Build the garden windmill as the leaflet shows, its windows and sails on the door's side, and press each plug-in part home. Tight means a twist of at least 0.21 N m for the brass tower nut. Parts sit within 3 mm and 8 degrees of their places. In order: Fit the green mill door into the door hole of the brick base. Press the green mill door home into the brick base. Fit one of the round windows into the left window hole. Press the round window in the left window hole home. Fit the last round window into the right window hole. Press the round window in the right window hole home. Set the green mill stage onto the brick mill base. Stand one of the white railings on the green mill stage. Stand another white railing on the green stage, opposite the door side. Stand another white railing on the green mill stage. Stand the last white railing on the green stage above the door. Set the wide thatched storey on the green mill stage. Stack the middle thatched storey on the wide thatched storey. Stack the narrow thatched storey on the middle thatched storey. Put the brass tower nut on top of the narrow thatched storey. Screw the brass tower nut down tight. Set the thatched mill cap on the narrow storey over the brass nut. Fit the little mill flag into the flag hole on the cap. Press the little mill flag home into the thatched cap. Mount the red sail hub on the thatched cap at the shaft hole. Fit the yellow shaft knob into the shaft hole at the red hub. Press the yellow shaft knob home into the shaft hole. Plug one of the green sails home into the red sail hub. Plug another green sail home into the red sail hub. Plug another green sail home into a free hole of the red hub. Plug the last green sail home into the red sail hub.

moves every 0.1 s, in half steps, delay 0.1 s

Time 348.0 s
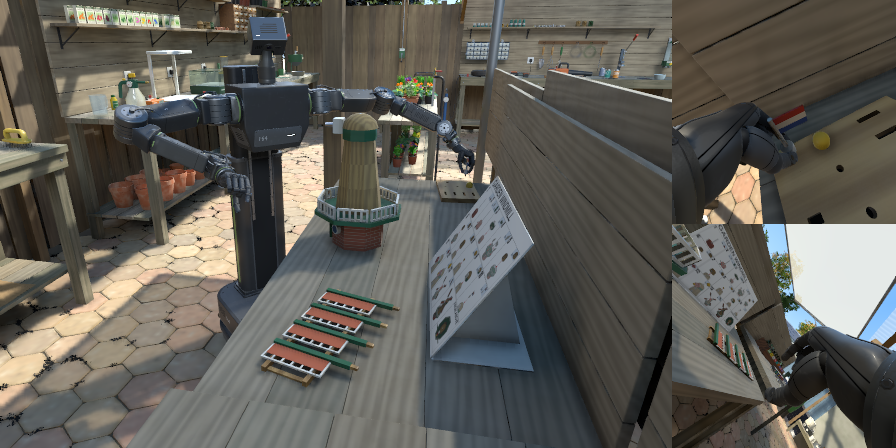C522 R435600538521566428557432454028t512511604i513568605m505536562r492534555l482533550e344556592 L636623710496594466401500512005t513473604i513447605m505463553r492466548l482466544e547557749

L429428422e473490542
L423422413
L418418410501502498500
L419420408
L417422407
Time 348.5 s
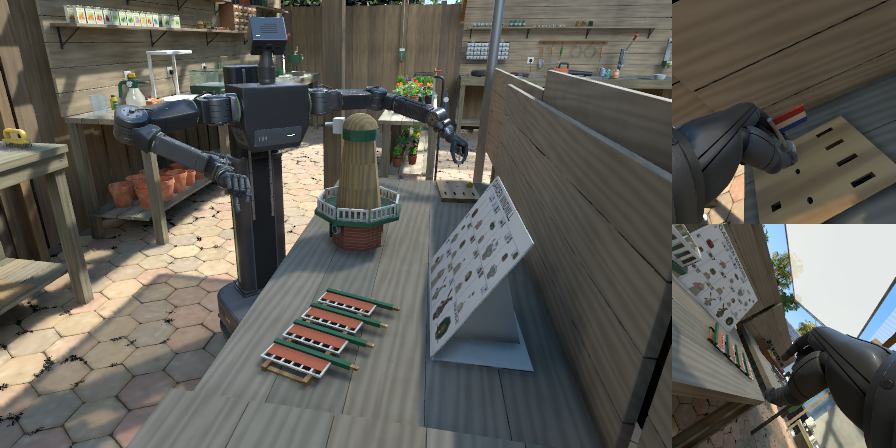C522 R435600538521566428557432454028t512511604i513568605m505536562r492534555l482533550e344556592 L622608694496594466401500513006t513473604i513447605m505462552r492465547l482465543e542555757

L417424407
L417422407499502502500
L417422407
L417422407
L416424406499504502500
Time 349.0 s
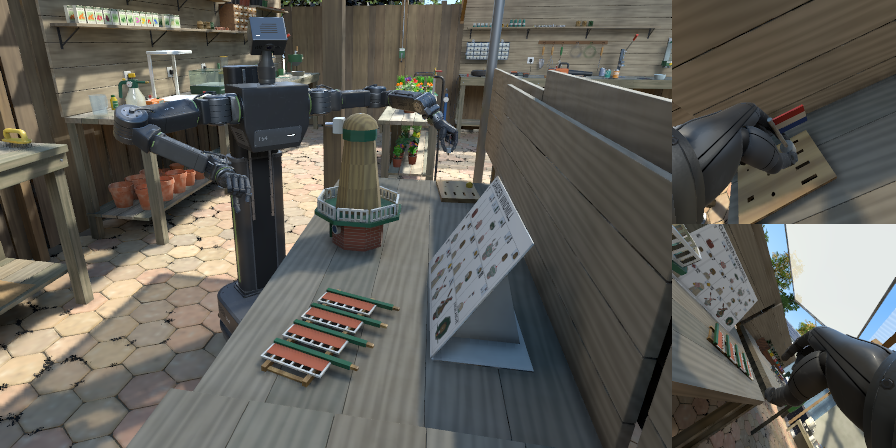C522 R435600538521566428557432454028t512511604i513568605m505536562r492534555l482533550e344556592 L605592675496594466401501513006t513473604i513447605m505462552r492465547l482465543e542554756

L417424407
L416426406
L418428410500502500500
L431442423
L446454440
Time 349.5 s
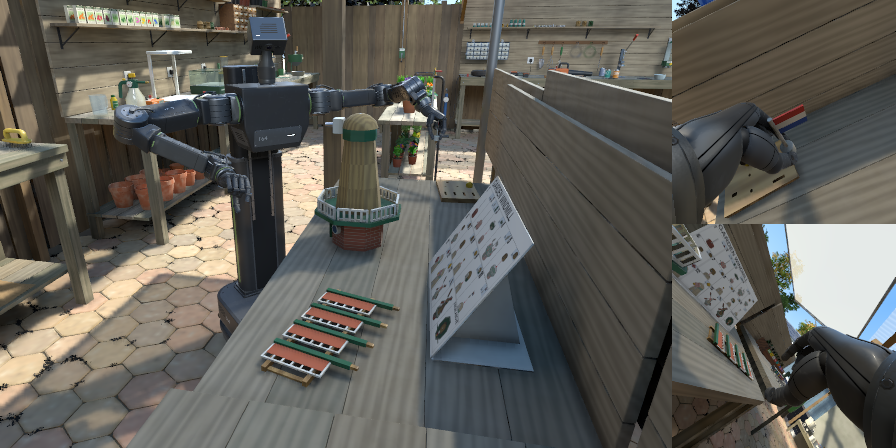C522 R435600538521566428557432454028t512511604i513568605m505536562r492534555l482533550e344556592 L588576655495594466401500515006t513473604i513447605m505462552r492465547l482465543e549552746

L457464453
L461468458e515470459
L454466450500502500500e509438461
L440454434e507410445
L427444418500502500500e502390427
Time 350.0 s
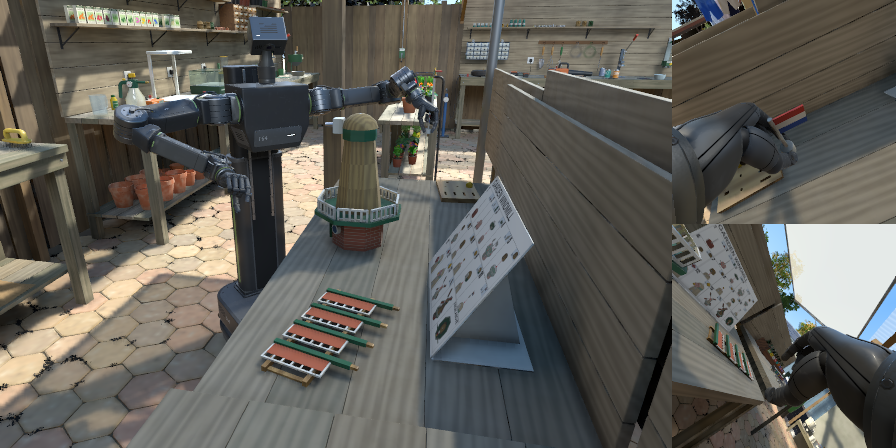C522 R435600538521566428557432454028t512511604i513568605m505536562r492534555l482533550e344556592 L578569643495594466401500515006t513473604i513447605m505462552r492465547l482465543e554547736

L416440409e493380412
L412442404e481374406
L412444401e467376401
L412446401498502499500e456384397
L410448400e445394394
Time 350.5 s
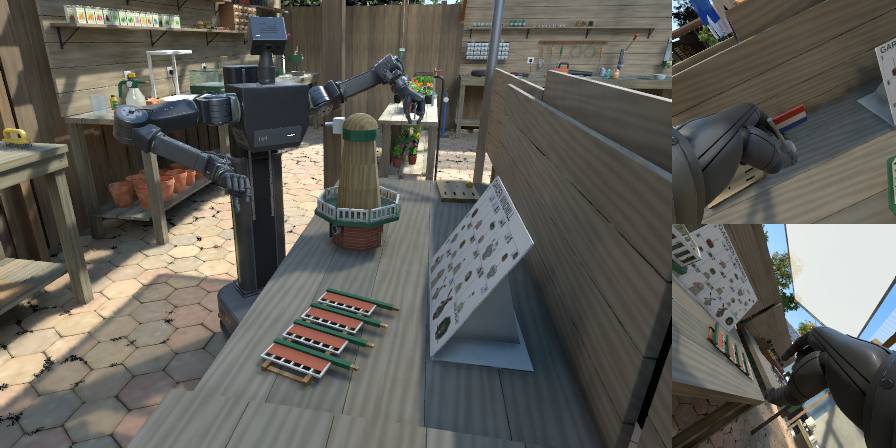C522 R435600538521566428557432454028t512511604i513568605m505536562r492534555l482533550e344556592 L562557624495594467401500516006t513473604i513447605m505462552r492465547l482465543e552522718

L410450400e436406393
L410450400e434424392
L410450400500502500500e427436392
L410450400e421444395
L410452400e418458396
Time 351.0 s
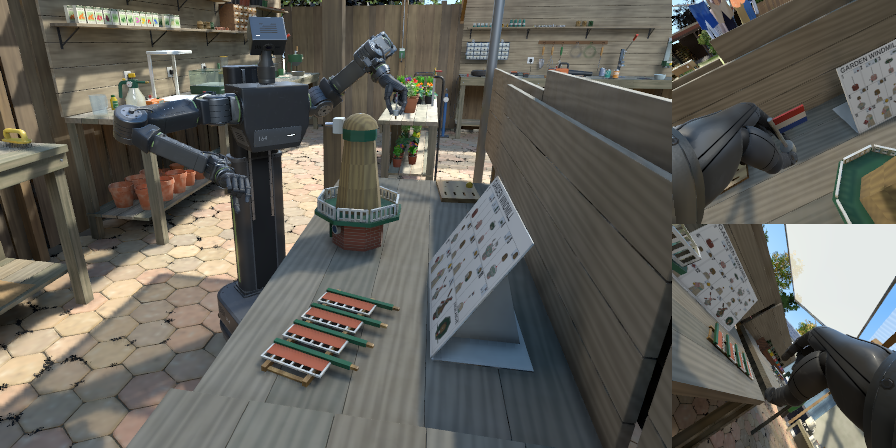C522 R435600538521566428557432454028t512511604i513568605m505536562r492534555l482533550e344556592 L543547603495594467401501517006t513473604i513447605m505462552r492465547l482465543e539503696

L408450399497502501500e411466398
L410452400497504501500e406476402
L413452402e407488405
L423458413e420500414
L440468434t501487496i502513495r499499500
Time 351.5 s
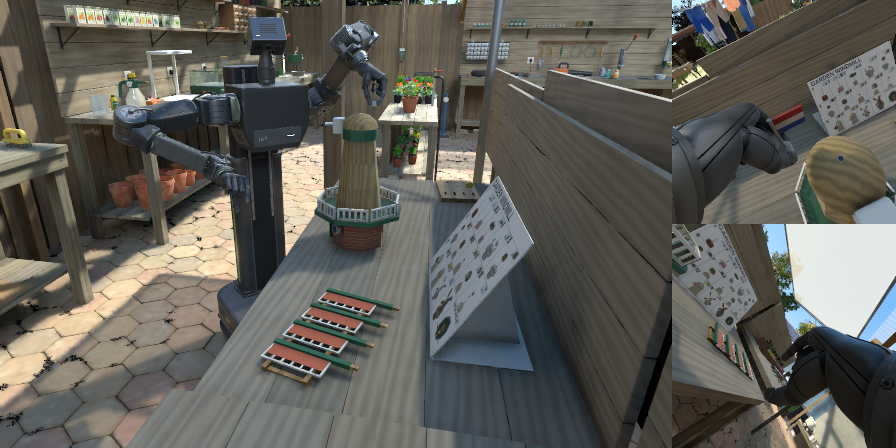C522 R435600538521566428557432454028t512511604i513568605m505536562r492534555l482533550e344556592 L524537581495594467402501518004t513472604i513448605m505462552r492465547l482465543e520495675

L461486458
L478504479
L491516492t501489497i501511497
Lt501493498i500506498
Lt501495499i500505499m500500501
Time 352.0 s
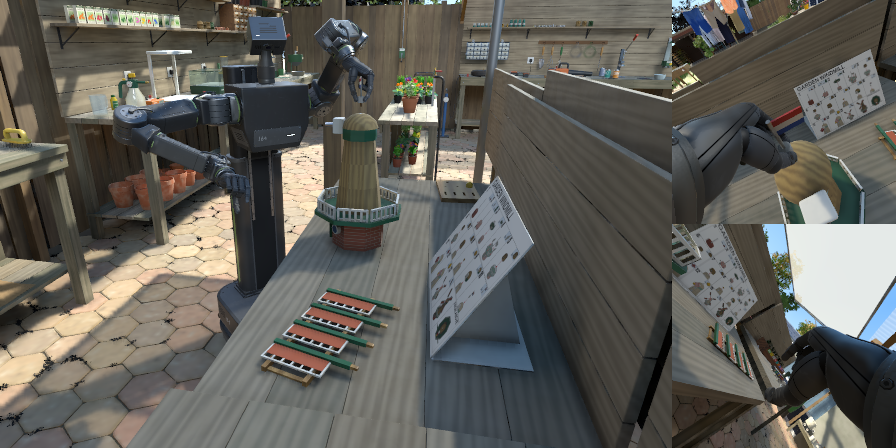C522 R435600538521566428557432454028t512511604i513568605m505536562r492534555l482533550e344556592 L515534571494594467402501519004t512472604i513448605m505462552r491464547l481465543e512497665

L501502503r500500501l501501501
Lm500500502
Li501506498
hold
hold
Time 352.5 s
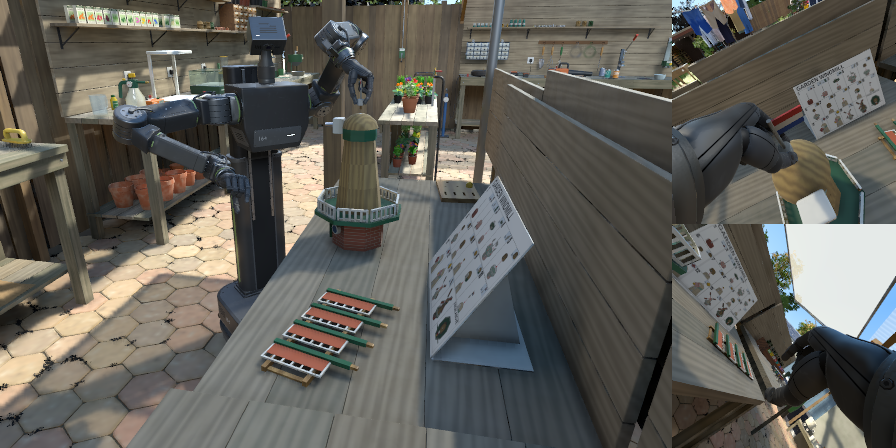C522 R435600538521566428557432454028t512511604i513568605m505536562r492534555l482533550e344556592 L515535571494594466402501519005t512473604i513447605m505462554r491464548l482466544e512497665

L501498506
L503500507
Lt501493498r500500501l500500501
hold
hold
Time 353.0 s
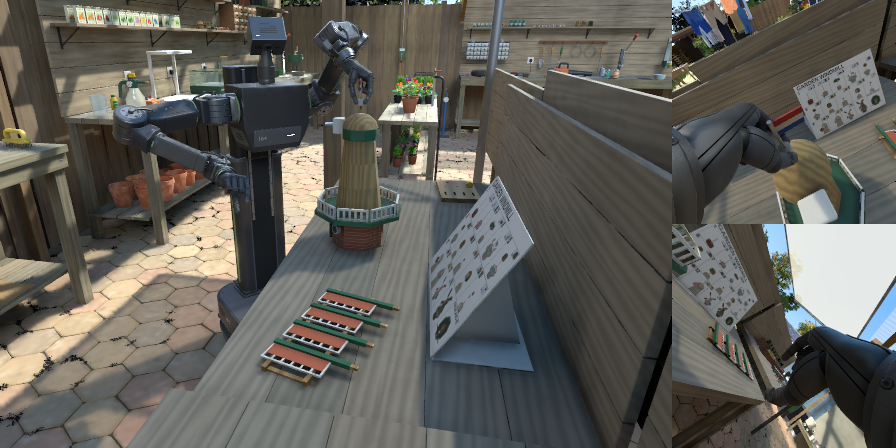C522 R435600538521566428557432454028t512511604i513568605m505536562r492534555l482533550e344556592 L516536571494594466402501519005t513473604i513448605m505462554r491464548l482466544e512497665

L502498504500502500500
L501502503496508502500
L502506501494516506500
L502508501493518507500
L503508502495516508500
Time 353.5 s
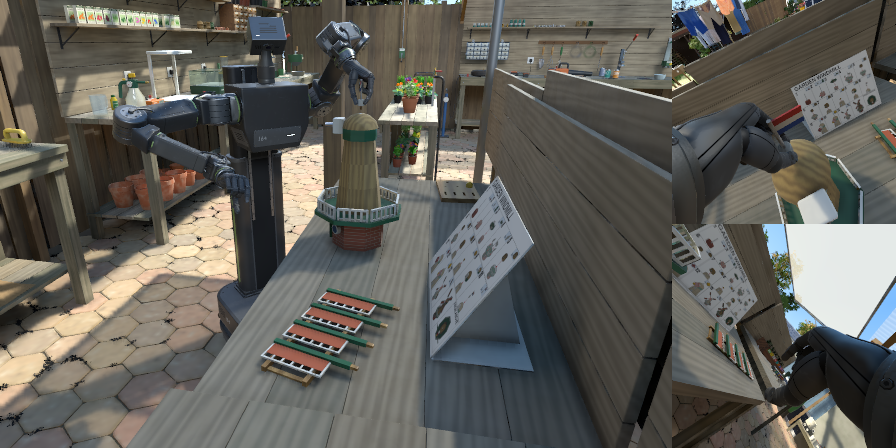C522 R435600537521566428557432454028t512511604i513568605m505536562r492534555l482533550e344556592 L516536571492593465403500523005t513472604i513447605m505462554r491464549l482466545e514497666

L502506501497510505500
L501506503
L501508503
L501510503
L502508504
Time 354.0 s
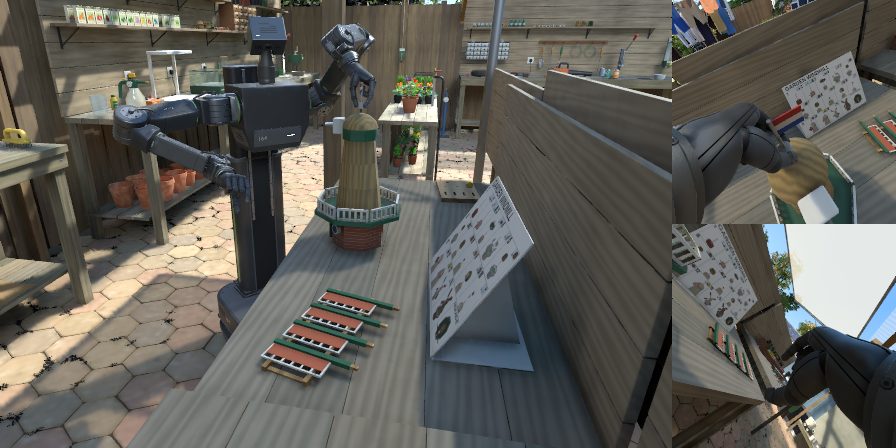C522 R435600537521566428557432454028t512511604i513568605m505536562r492534555l482533550e344556592 L516538570486592464405498530005t513472604i513447605m505462554r491464549l482466545e518498668

hold
hold
L501500503
hold
hold
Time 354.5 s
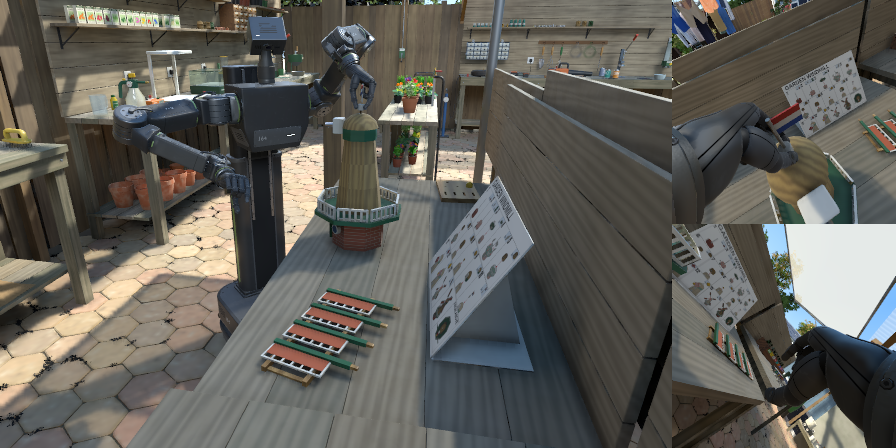C522 R435600538521566428557432454028t512511604i513568605m505536562r492534555l482533550e344556592 L516539571486592464405498530005t513472604i513447605m505462554r491464549l482466545e518499668

L501506503
L501512503
Lt499494499
L502506504
hold
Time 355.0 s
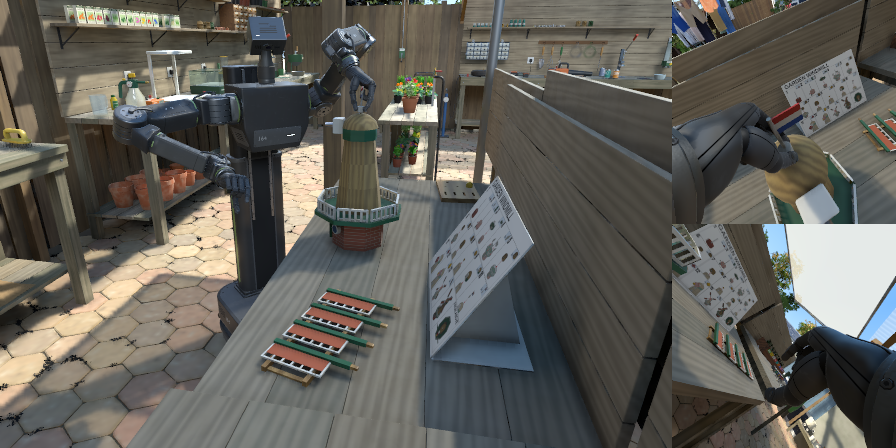C522 R435600538521566428557432454028t512511604i513568605m505536562r492534555l482533550e344556592 L516540570486592464405497530005t513473604i513448605m505462554r491464549l482466545e518499668

hold
hold
Lt499496499i500503500
Lt500499500i500499500
Lt500501500
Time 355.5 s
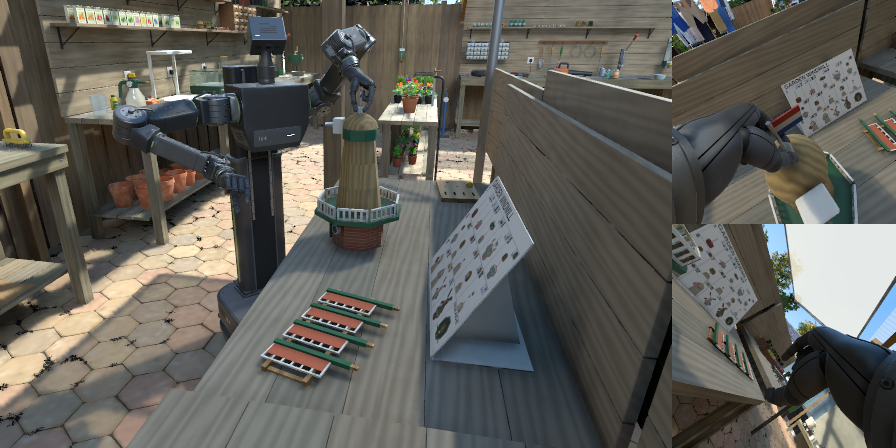C522 R435600538521566428557432454028t512511604i513568605m505536562r492534555l482533550e344556592 L516541570486592464405498530006t513473605i513448605m505462554r491464549l482466545e519499668

Lt500502500i500498500
Lt500502500i500498500
Lt500502500i500497500
Lt500506499i500495500m500500502r500501502l500500501
Li500497500m500499503r500501504
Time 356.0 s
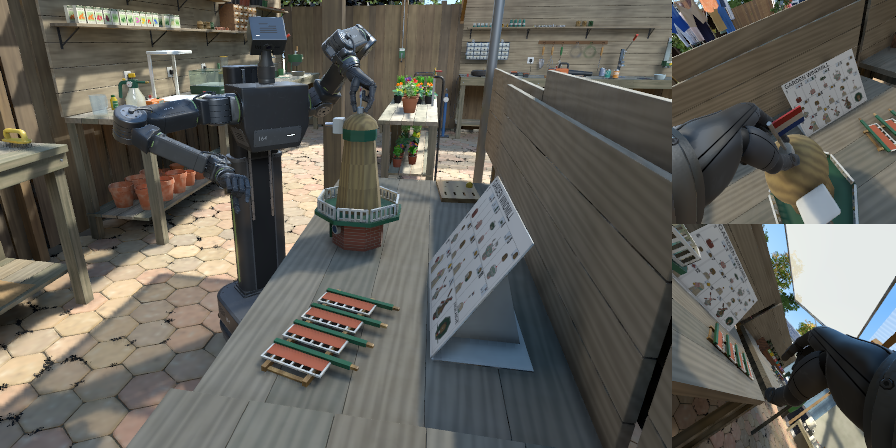C522 R435600538521566428557432454028t512511604i513568605m505536562r492534555l482533550e344556592 L516541571486592464405497530010t513477605i513445605m505462554r491464549l482466545e519499668

Lt500503499i500498500m500501506r500500503l501502503
Lm500501506r500500503l501502503
L499494504i500499500m500502504
L500488507m500500502
L503480509r500500501l500500501
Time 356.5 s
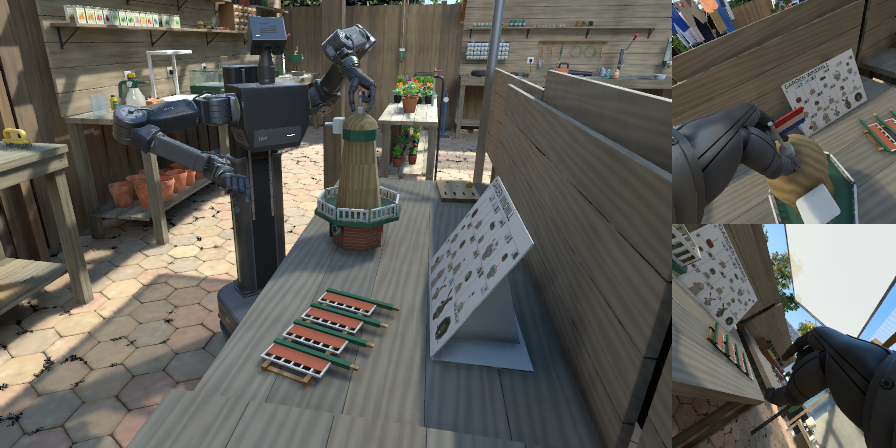C522 R435600538521566428557432454028t512511604i513568605m505536562r492534555l482533550e344556592 L516541571486592464405498530016t513481604i513442605m505464561r491465553l482468548e519499668

L505476511l500500501
L503480509l500500501e496494507
L503488507r500501501l500500501
hold
hold
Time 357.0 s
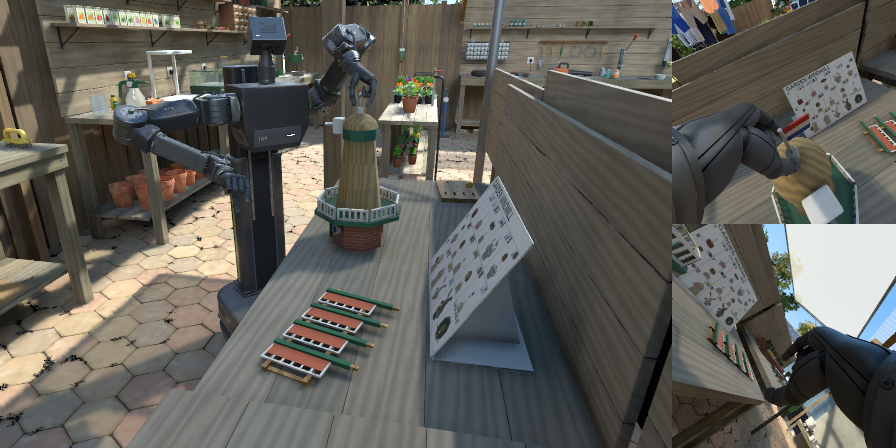C522 R435600538521566428557432454028t512511604i513568605m505536562r492534555l482533550e344556592 L516537572486592464405498530016t513481604i513441605m505463562r491465555l482468549e518498669

hold
Lt500498500
Lt500496500i500503500
hold
Lt499497500
Lt499497500i499503500
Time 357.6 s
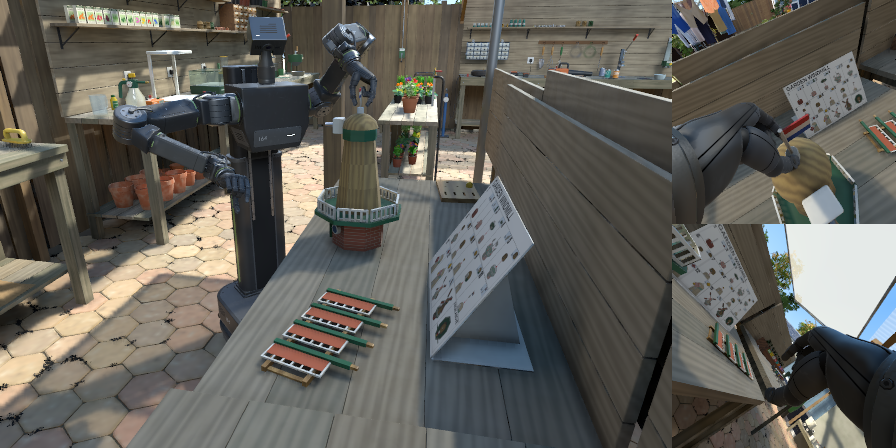C522 R435600538521566428557432454028t512511604i513568605m505536562r492534555l482533550e344556592 L516537572486592464405498530011t513477604i513443605m505463562r491466555l482468550e518498669

Lt500497500
Lt500497500i500503500
Lt500497500i500504500
Lt500497500
Lt500497500i500504500
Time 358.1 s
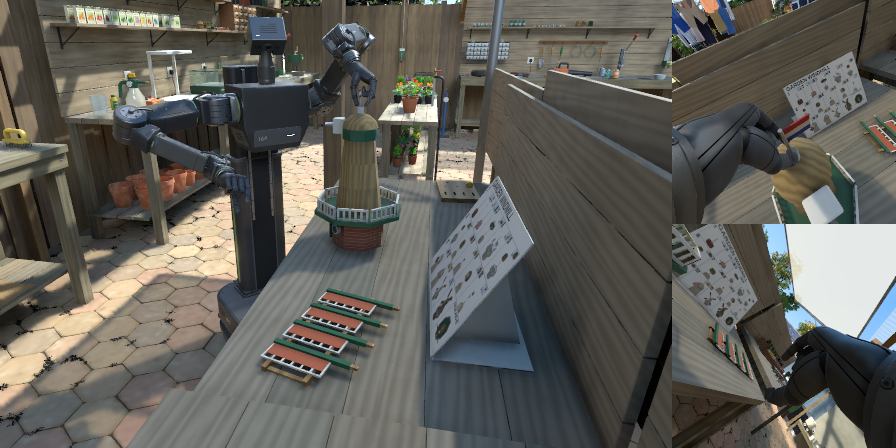C522 R435600538521566428557432454028t512511604i513568605m505536562r492534555l482533550e344556592 L516537572486592464405498530005t513473604i513447605m505463562r491466555l482468550e518498669

Lt500497500i500504500
Lt500497500
Lt500497500i501504500
Lt500497500i501504500
Lt500501500i501504500
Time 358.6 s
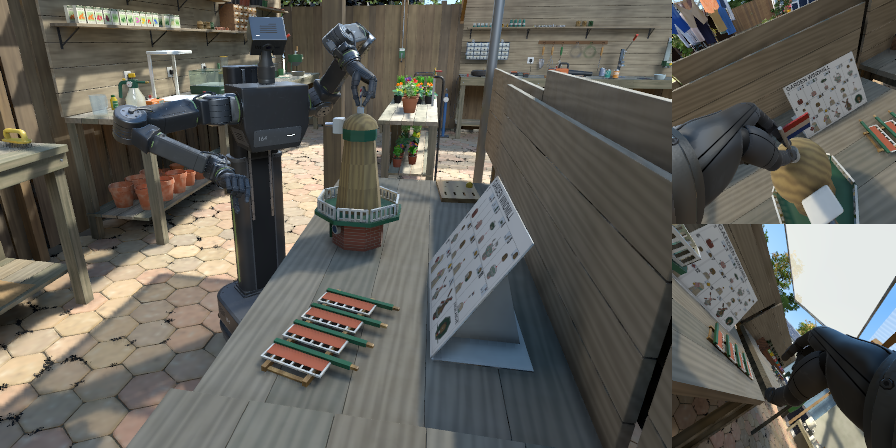C522 R435600538521566428557432454028t512511604i513568605m505536562r492534555l482533550e344556592 L516537572486592464405498530000t513469604i514453605m505463562r491466555l482468550e518498669

Li500504500
Lt500495499i500504499
Lt501489497i501507497m500500498r500500498l501499499
Lt501484495i502511495m500500497l501500498
Lt501486495i502511495r500500497
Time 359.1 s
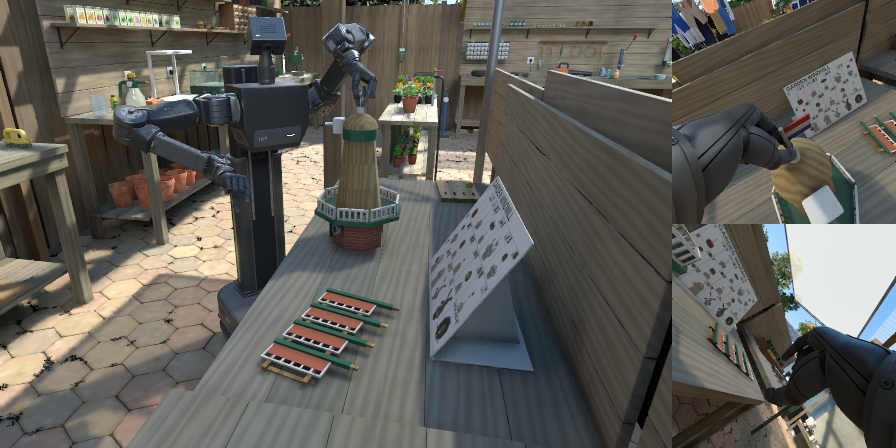C522 R435600538521566428557432454028t512511604i513568605m505536562r492534555l482533550e344556592 L516537572486592464405498530000t513468604i514455605m505463561r492466554l482467549e518498669

Li502512495m500500497l501500498
Lt502487495r500500498l501500498
Lm500500497r500500498
Lr500500498l500500498
hold
L499500504m500500498r500500498l500500498
L499504504
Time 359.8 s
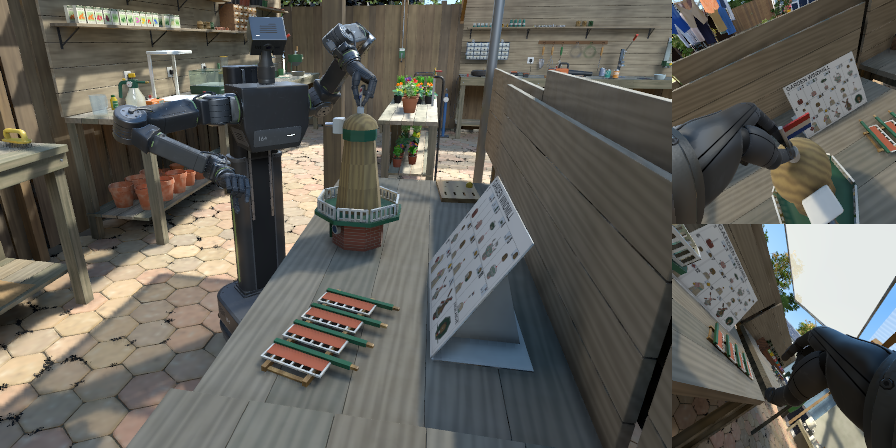C522 R435600538521566428557432454028t512511604i513568605m505536562r492534555l482533550e344556592 L516537572486592464405498530000t512467604i514455605m506463556r492466550l483467545e518498669

L499508504
L501512503m500499498r500499498l500499499
L501516503
L501520503
L502520501
